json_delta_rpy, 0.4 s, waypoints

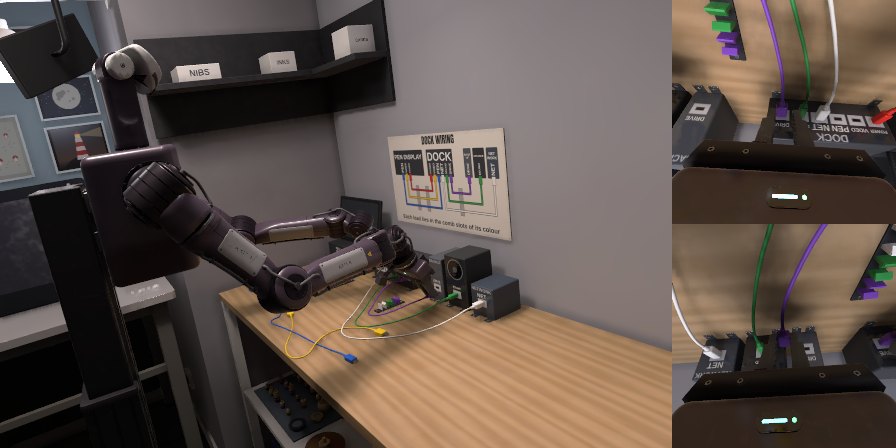R 708 -112 56, 52 3 -86, -7 100 0, 17. L 719 70 68, 50 3 -86, -7 100 0, 23. Base. Camera 22 -1112 554, 39 89 -22, 89 -43 -15

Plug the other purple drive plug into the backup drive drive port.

{"right": {"position": {"x": 9.3, "y": 32.6, "z": -4.3}, "rotation": {"roll": -0.1, "pitch": 0.0, "yaw": 0.0}, "grip": 0.00}, "left": {"position": {"x": -44.8, "y": 32.4, "z": 20.1}, "rotation": {"roll": -0.1, "pitch": 0.0, "yaw": 0.1}}}
